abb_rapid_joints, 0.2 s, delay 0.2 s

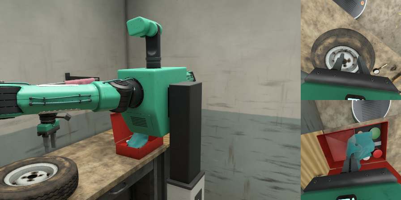R joints 92 81 -113 131 -104 74 -128, 388 -376 188, 0 0 -100, 0 100 0, 3. L joints 111 76 -121 132 -94 78 -99, 409 347 255, 1 0 -100, -43 90 -1, 44. Torso joints 829. Base. Camera -548 971 656, 53 -83 -17, -84 -54 -2
T_ROB_R: MoveAbsJ [92.2,81.0,-113.2,130.9,-103.8,74.1,-128.1], vmax, fine, tool0;
T_ROB_R: g_MoveTo 3.2;
T_ROB_L: MoveAbsJ [110.5,75.8,-121.0,131.8,-94.0,78.1,-99.5], vmax, fine, tool0;
T_ROB_L: g_MoveTo 43.6;
Set_torso [828.9];
Set_base [0.0,0.0,0.0];

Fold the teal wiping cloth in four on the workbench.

T_ROB_R: MoveAbsJ [89.4,84.1,-114.2,127.1,-105.7,70.6,-134.1], vmax, fine, tool0;
T_ROB_R: g_MoveTo 3.0;
